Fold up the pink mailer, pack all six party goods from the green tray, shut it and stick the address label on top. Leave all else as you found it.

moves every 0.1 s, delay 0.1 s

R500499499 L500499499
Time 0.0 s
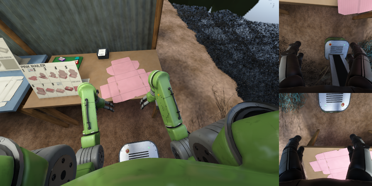C559 R520649319500600500401500488126t518426647i518574647m482574647r482426647e544614252 L432668318500600500599500512126t518574647i518426647m482426647r482574647e445626245

L501500499
L502501500501501499500
L504502501501502498500
L507503501502502497500
L511505502502503495500
L514506504503505493500
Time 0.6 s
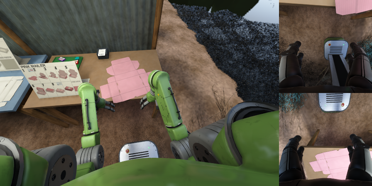C559 R520649319500600500401500488126t518426647i518574647m482574647r482426647e544614252 L433669319502600501599497510126t518574647i518426647m482426647r482574647e445626245

L516507505504506492500
L519508506506506491500e501502494
L521508508507507490500e501502493
L523509509508507489500e501502494
L525508510510508488500e501504493
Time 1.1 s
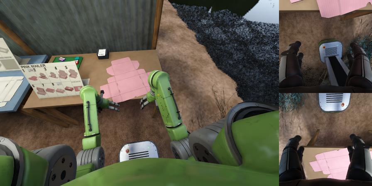C559 R520649319500600500401500488126t518426647i518574647m482574647r482426647e544614252 L443673322517598508598483499126t518574647i518426647m482426647r482574647e446628243

L526507511512508488500e502504492
L526506513514508488500e502505491
L526505515515507487500
L525503516517507488500
L523500518519506489500
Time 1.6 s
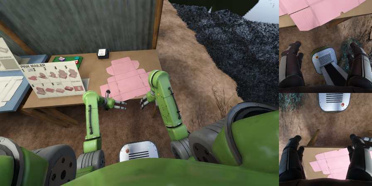C559 R520649319500600500401500488126t518426647i518574647m482574647r482426647e544614252 L457676329540589523591464480126t518574647i518426647m482426647r482574647e446630240

L521498519521505490500e503505488
L517497520523503491500e503502487
L512497520524500492500
L506495521526498494500
L499494521526495498500
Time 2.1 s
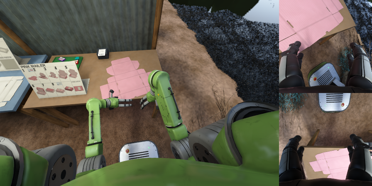C559 R520649319500600500401500488126t518426647i518574647m482574647r482426647e544614252 L467675340556568548582461459126t518574647i518426647m482426647r482574647e447633235

R500500499 L493494520527493501500e503504485
L489494519527493505500e503501486
L487493517526493510500e502501489
L488492516524494515500e501501492
L490491514522495519500e499500494
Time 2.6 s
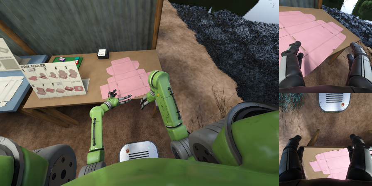C559 R520649319500600500401500488126t518426647i518574647m482574647r482426647e544614252 L464672352548541578587485454126t518574647i518426647m482426647r482574647e449635229

L492490513521496522500e498499497
L493490512520497524500e498498498
L492492511517496526500
L491494509515495528500
L489496507513494529500
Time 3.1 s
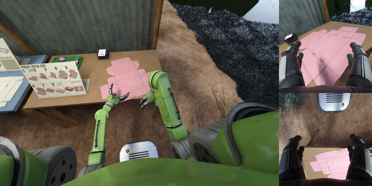C559 R520650319500600500401500488126t518426647i518574647m482574647r482426647e544615252 L458668360530525592586535463126t518574647i518426647m482426647r482574647e448636227

L488499504510493529500
L487500502507492530500
L485503500504491531500
L483505498502490531500
L481505496499488530500
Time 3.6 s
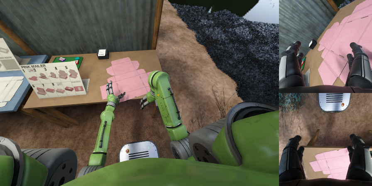C559 R520650319500600500401500488126t518426647i518574647m482574647r482426647e544615252 L451667363506519598557580481126t518574647i518426647m482426647r482574647e447635227

L478504494497484525500e498473513
L477502492497480516500
L478503489497477507500
L481502486497476501500
L485506481496477497500
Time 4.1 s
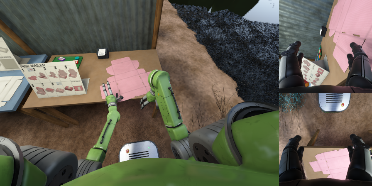C559 R520648319500600500401500488126t518426647i518574647m482574647r482426647e544613252 L439667360471518594529595490126t518574647i518426647m482426647r482574647e446621233

L489509478495478495500
L493513474493479494500
L497516472492480493500
L498519469491479491500
L495519469492477487500
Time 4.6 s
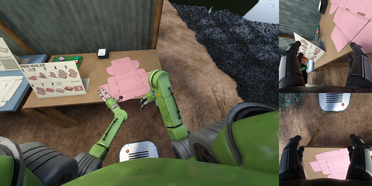C559 R520648319500600500401500488126t518426647i518574647m482574647r482426647e544613252 L433673348441530575538592493126t518574647i518426647m482426647r482574647e446617237

L488517469496472482500
L477513471502463475500
L467507474509453469500
L464503477515448468500
L468500480517448471500
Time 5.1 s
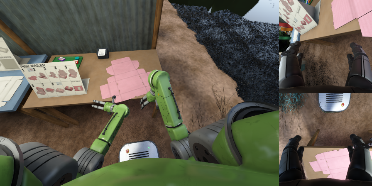C559 R520648319500600500401500488126t518426647i518574647m482574647r482426647e544613252 L423681332426557536566572522126t518574647i518426647m482426647r482574647e448615242

L475497483516451474500
L481495486516453476500
L486494488515456479500
L489491492513460481500
L491489495512463482500
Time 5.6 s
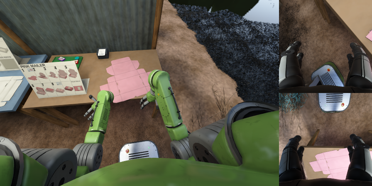C559 R520648319500600500401500488126t518426647i518574647m482574647r482426647e544613252 L411681322446584498541528587126t518574647i518426647m482426647r482574647e446614247

L494488497511467484500
L495487499510471486500
L497487501508475487500
L497487502507478488500
L498487502506481489500
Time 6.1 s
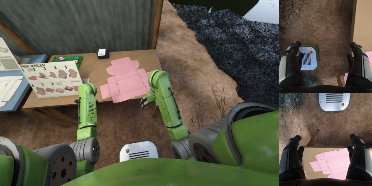C559 R520648319500600500401500488126t518426647i518574647m482574647r482426647e544613252 L409676321476597492491506599126t518574647i518426647m482426647r482574647e443612251

L498488501506485491500
L499490501505488492500
L499492501503491494500
L499493502502494496500
L500496500501496498500
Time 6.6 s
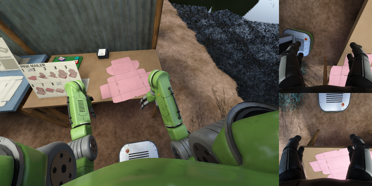C559 R520648319500600500401500488126t518426647i518574647m482574647r482426647e544613252 L409670322493600497465500594126t518574647i518426647m482426647r482574647e441611253

hold
L500499499
hold
hold
hold
Le499533502
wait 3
L501499498
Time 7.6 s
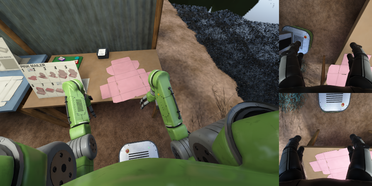C559 R520648319500600500401500488126t518426647i518574647m482574647r482426647e544613252 L408669323495600497462500593126t518574647i518426647m482426647r482574647e441611253

hold
hold
hold
B502500500
B509498499
B519495498
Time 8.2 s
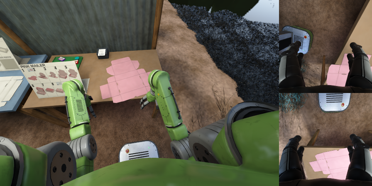C559 R520648320500600500401500488126t518426647i518574647m482574647r482426647e544613252 L409669323495600498462500593126t518574647i518426647m482426647r482574647e441611253

B530493497
L501501504500500500500 B540491496
L501501505 B548489495
B553487495
B556487495
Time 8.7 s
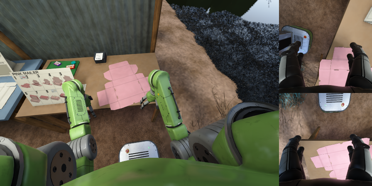C559 R520648320500600500401500488126t518426647i518574647m482574647r482426647e544614250 L409669323495600498462500593126t518574647i518426647m482426647r482574647e441611250

B557486494
L501499498 B556487494
B553487495
B547489495
B540491496
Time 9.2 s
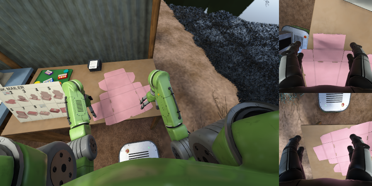C559 R520649319500600499401500488126t518426647i518574647m482574647r482426647e544613249 L409669322495600498462500593126t518574647i518426647m482426647r482574647e440611249

B530493497
B520495498
B509498499
hold
hold
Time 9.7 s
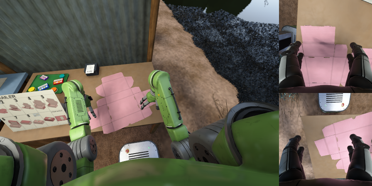C559 R520648318500600499401500488126t518426647i518574647m482574647r482426647e544613250 L409669321495600498462500593126t518574647i518426647m482426647r482574647e441611250

hold
hold
hold
hold
hold
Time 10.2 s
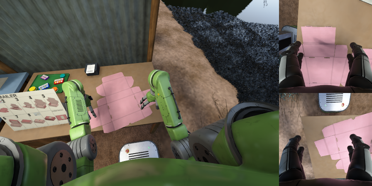C559 R520649319500600500401500488126t518426647i518574647m482574647r482426647e544613252 L409669322495600498462500593126t518574647i518426647m482426647r482574647e441611252

hold
hold
hold
R500498500 L500498500
R500492500e500492500 L500492500e500492500
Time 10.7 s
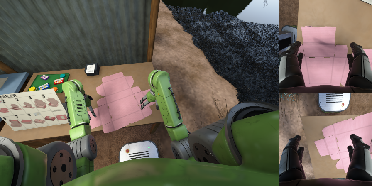C559 R520648319500600500401500488126t518426647i518574647m482574647r482426647e544613252 L409669323495600498462500593126t518574647i518426647m482426647r482574647e441611253

R501485499e500485500 L501484499e500484500
R501482498e500482500 L501481499e500481500
R501486498e500487500 L501486498e500486500
hold
hold
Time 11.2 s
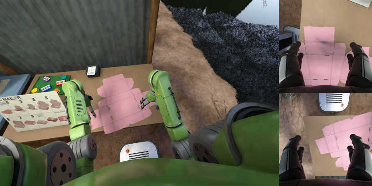C559 R520648319500600500401500488126t518426647i518574647m482574647r482426647e544614252 L409669322495600498462500593126t518574647i518426647m482426647r482574647e441611253

hold
L500499500
hold
R500500501500498500500t500504500i500496500m500496500r500504500 L500500500t500496500i500504500m500504500r500496500
R498504508500491500500t500505500i500495500m500495500r500505500 L499502502t500495500i500505500m500505500r500495500
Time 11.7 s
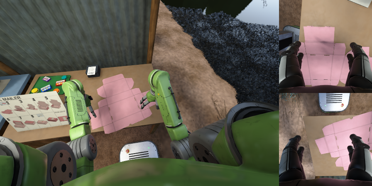C559 R520648319500600500401500487126t518426647i518574647m482574647r482426647e544613252 L409669322495600498462500593126t518574647i518426647m482426647r482574647e441611252

R497508516500484500500e497501508 L497504505t500495500i500505500m500505500r500495500e497506506
R497510520500481500500t500504500i500496500m500496500r500504500e497497507 L496505506t500496500i500504500m500504500r500496500e497508507
R497510520500481499500i500496500m500496500r500504500 L496506506t500497500i500505500m500504500r500496500e497507507
R496510520500481499500t500503500i500496500m500496500r500504500 L496505506t500497500i500504500m500504500r500496500
R496510519500480500500t500503500i500496500m500496500r500504500 L497506506t500497500i500504500m500504500r500496500
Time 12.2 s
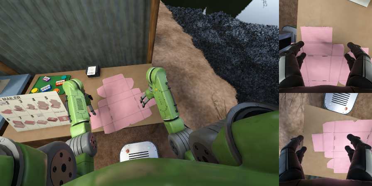C559 R518652328501600499408501460116t518434647i518565647m482565647r482435647e542612258 L407671325495600498462500593115t518566647i518435647m482435647r482565647e440613255

R497509518501480500500t500503500i500496500m500496500r500504500 L497505506t500497500i500504500m500504500r500496500
R497509518501481500500t500503500i500496500m500496500r500504500 L497506505t500497500i500504500m500504500r500496500
R497510519501481500500t500503500i500496500m500496500r500504500 L497505505t500497500i500504500m500504500r500496500
R497510520500481500500t500503500i500496500m500496500r500504500 L497506505t500497500i500504500m500504500r500496500
R497510519500481499500t500503500i500496500m500496500r500504500 L496505506t500497500i500504500m500504500r500496500
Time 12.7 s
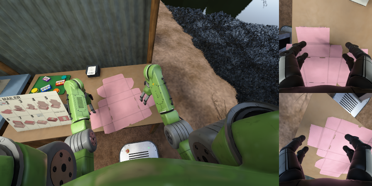C559 R516658339502600499428501430104t518439647i518559647m482559647r482441647e539612267 L405674329495600498462500593104t518561647i518441647m482441647r482559647e438614259

R497509519501481499500t500503500i500496500m500496500r500504500 L496506505500500501500t500497500i500504500m500504500r500496500
R497509519501481500500t500503500i500496500m500496500r500504500 L497506505t500497500i500504500m500504500r500496500
R497510519501481500500t500503500i500496500m500496500r500504500 L497507504t500497500i500504500m500504500r500496500
R497510519500481500500t500504500i500496500m500496500r500504500 L497506505t500497500i500504500m500504500r500496500
R497510519500481500500t500504500i500496500m500496500r500504500 L497506505500500501500t500496500i500504500m500504500r500496500
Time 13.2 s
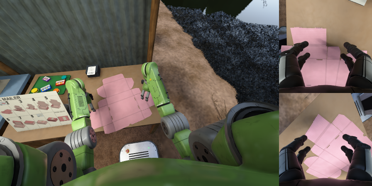C559 R515663349503600499456501410094t518444647i518553647m482553647r482447647e536613276 L403678332494600498462500593093t518556647i518447647m482447647r482553647e437615262

R497509519501481500500t500504500i500496500m500496500r500504500 L497506505t500496500i500504500m500504500r500496500
R497509519501481500500t500503500i500496500m500496500r500504500 L497506505t500496500i500505500m500504500r500496500
R497509518501481500500t500503500i500496500m500496500r500504500 L496506504500500501500t500497500i500505500m500505500r500495500
R497510519501481500500t500503500i500496500m500496500r500504500 L497507504t500497500i500505500m500505500r500495500
R497510519501481500500t500504500i500496500m500496500r500504500 L497507504500500501500t500496500i500505500m500505500r500495500
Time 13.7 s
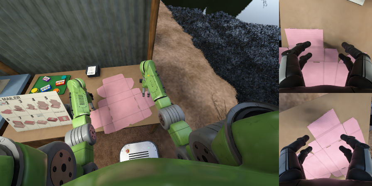C559 R513669359504600500489500401082t518449647i518548647m482548647r482452647e534612285 L401682335493600497462500593081t518550647i518453647m482453647r482547647e436616265

R497510520501481499500t500504500i500495500m500495500r500505500 L497506505t500496500i500505500m500505500r500495500
R497512521501481499500t500504500i500495500m500495500r500505500 L497506504500500501500t500496500i500505500m500505500r500495500
R496514522500481499500t500503500i500495500m500495500r500505500 L497507504t500497500i500505500m500505500r500495500
R496517525501481499500t500503500i500495500m500495500r500505500 L497507504500500501500t500496500i500505500m500505500r500495500
R495523529501483498500t500504500i500495500m500495500r500505500 L497506505500500501500t500496500i500505500m500505500r500495500
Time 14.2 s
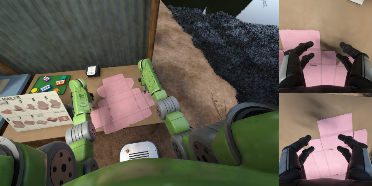C559 R511676371506600500524499403070t518455647i518541647m482541647r482459647e531610295 L399686337492600497462500593068t518545647i518461647m482460647r482540647e434617268

R495533533502489497500t500504500i500495500m500495500r500505500 L497507504t500495500i500505500m500505500r500495500
R495534531503494497500t500505500i500495500m500495500r500505500 L497506504500500501500t500495500i500505500m500505500r500495500
R497521518t500505500i500495500m500495500r500505500 Lt500495500i500505500m500505500r500495500
R499506506t500505500i500495500m500495500r500505500 Lt500495500i500505500m500505500r500495500
Rt500505500i500495500m500495500r500505500 Lt500495500i500505500m500505500r500495500
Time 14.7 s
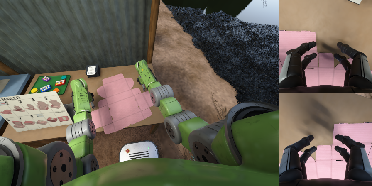C559 R509689384510599503538499408056t518462647i518534647m482534647r482466647e526607310 L398689339491599496462500593053t518537647i518468647m482467647r482533647e434618270

Rt500505500i500495500m500495500r500505500 Lt500495500i500505500m500505500r500495500
Rt500505500i500494500m500494500r500506500 Lt500495500i500506500m500505500r500495500
Rt500506500i500494500m500494500r500506500 Lt500494500i500505500m500506500r500494500
Rt500506500i500494500m500494500r500506500 L500501501t500494500i500505500m500506500r500494500
R501499499t500506500i500494500m500494500r500506500 Lt500494500i500506500m500506500r500494500
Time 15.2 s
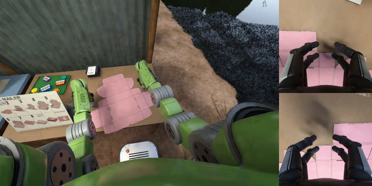C559 R509689385509599504538500407040t518470647i518526647m482526647r482474647e526608310 L398689340490599496462500593037t518529647i518475647m482475647r482525647e433618271

Rt500506500i500494500m500494500r500506500 Lt500494500i500506500m500506500r500494500
Rt500506500i500494500m500494500r500506500 Lt500494500i500506500m500506500r500494500
Rt500506500i500494500m500494500r500506500 Lt500494500i500506500m500506500r500494500
R501499498t500506500i500494500m500494500r500506500 Lt500494500i500506500m500506500r500494500
Rt500506500i500494500m500494500r500506500 Lt500494500i500506500m500506500r500494500
